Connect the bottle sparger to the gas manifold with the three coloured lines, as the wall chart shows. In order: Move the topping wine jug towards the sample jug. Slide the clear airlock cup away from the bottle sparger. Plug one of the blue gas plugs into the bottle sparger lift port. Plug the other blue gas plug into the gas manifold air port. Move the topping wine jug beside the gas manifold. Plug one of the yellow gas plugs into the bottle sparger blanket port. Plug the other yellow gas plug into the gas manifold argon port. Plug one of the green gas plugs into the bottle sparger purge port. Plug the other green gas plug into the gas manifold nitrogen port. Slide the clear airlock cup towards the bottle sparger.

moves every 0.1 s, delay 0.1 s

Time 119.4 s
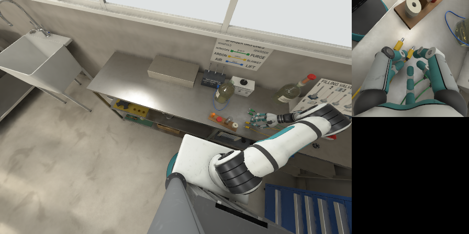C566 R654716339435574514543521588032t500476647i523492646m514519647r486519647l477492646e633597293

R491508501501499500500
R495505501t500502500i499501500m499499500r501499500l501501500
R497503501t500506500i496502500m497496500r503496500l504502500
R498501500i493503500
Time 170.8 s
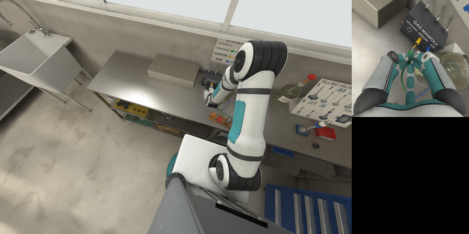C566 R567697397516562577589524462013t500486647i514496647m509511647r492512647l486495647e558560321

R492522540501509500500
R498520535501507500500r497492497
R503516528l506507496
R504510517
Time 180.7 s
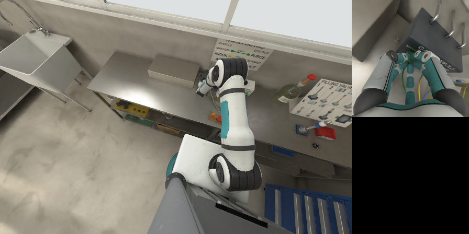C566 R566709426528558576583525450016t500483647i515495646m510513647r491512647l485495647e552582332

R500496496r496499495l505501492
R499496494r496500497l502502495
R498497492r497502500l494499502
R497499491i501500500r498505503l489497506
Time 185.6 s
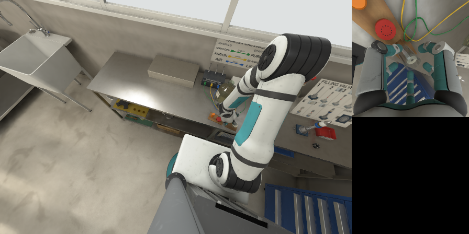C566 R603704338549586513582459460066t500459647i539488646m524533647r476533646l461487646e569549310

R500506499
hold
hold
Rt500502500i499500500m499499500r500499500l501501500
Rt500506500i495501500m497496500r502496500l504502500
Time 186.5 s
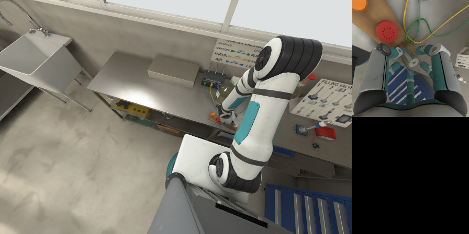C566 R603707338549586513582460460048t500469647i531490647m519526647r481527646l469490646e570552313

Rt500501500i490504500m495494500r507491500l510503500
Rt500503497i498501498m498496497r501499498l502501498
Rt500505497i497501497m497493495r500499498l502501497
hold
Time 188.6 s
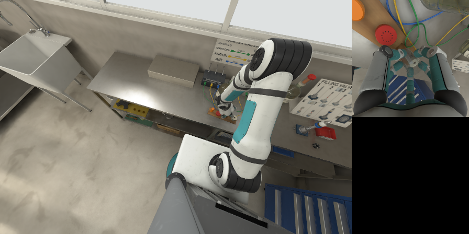C566 R604706353549586513582460460040t500473646i526492646m516524646r484522645l473492646e569555316

Rt500499500i502499500r499501500l499499500
Rt500497500i503499500m502502500r498503500l497499500
Rt500492500i507498500m504505500r496506500l493498500
Rt500490500i509497501m505507500r494508501l491497501
hold
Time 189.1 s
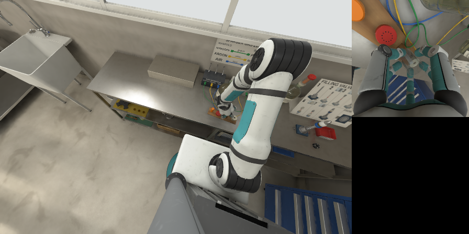C566 R604707353549586513582460460046t500469646i529491646m518526646r482525645l471491646e569555315

Ri505498500m503503500
Ri503499500
hold
hold
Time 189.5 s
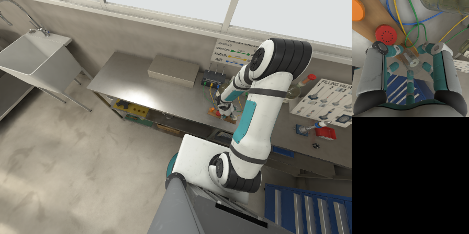C566 R604706353549586513582460460061t500461646i536488646m523531647r478531646l464488647e569555315

R501485499t500498500i502499500m501502500r498502500l497499500
R501469499
R502457497t500498500l498499500
R507453494i501500500
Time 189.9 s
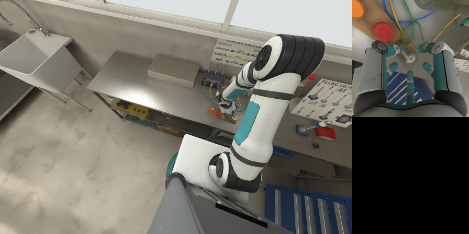C566 R604698353548586513583460460065t500460646i538487646m524533647r476532646l461488647e568550311

R519459486
R532468478
R540476472
R542480471
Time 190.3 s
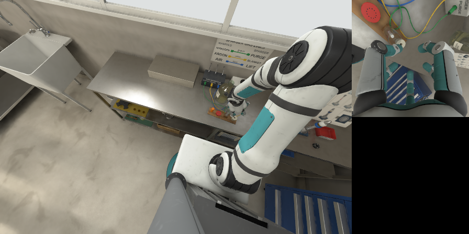C566 R613682347548587513583460461066t500459646i539487646m524533647r476533646l461487647e570538296

R540483472
R536485474
R530487478
R522489484
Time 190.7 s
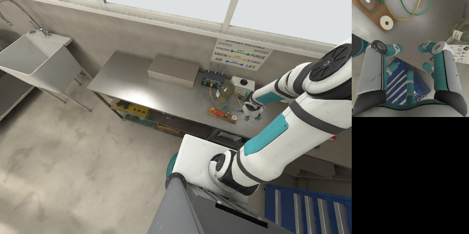C566 R629676337548587513583460461066t500459646i539487646m524533647r476533646l461487647e575533284

R512494491
R504498496
hold
hold
hold
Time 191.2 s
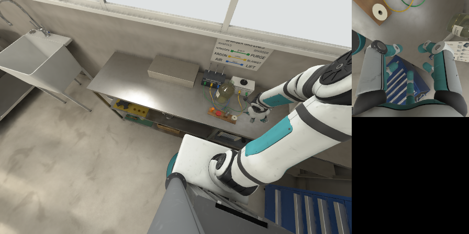C566 R634673334548587513583460461066t500459646i539487646m524533647r476533646l461487647e576532280

hold
R500499500
hold
hold
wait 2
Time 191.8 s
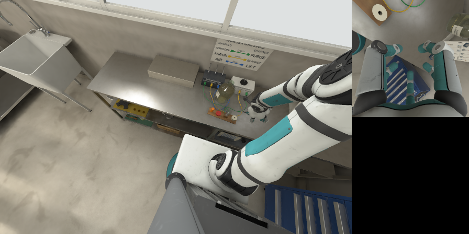C566 R634673334548587513583460460066t500459646i539487646m524533647r476533646l461487647e576532281

hold
hold
hold
hold
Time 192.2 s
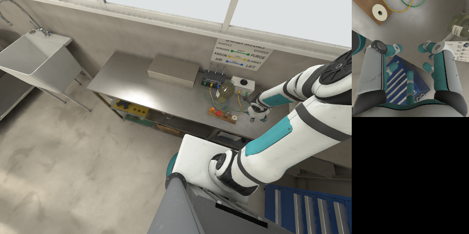C566 R634673334548587513583460460066t500459646i539487646m524533647r476533646l461487647e576532281

hold
hold
hold
hold
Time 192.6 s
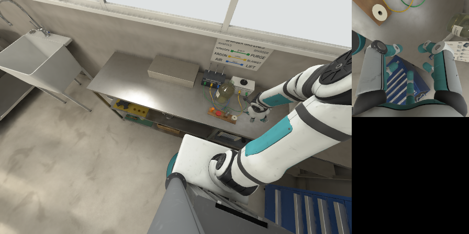C566 R634673334548587513583460460066t500459646i539487646m524533647r476533646l461487647e576532281

done
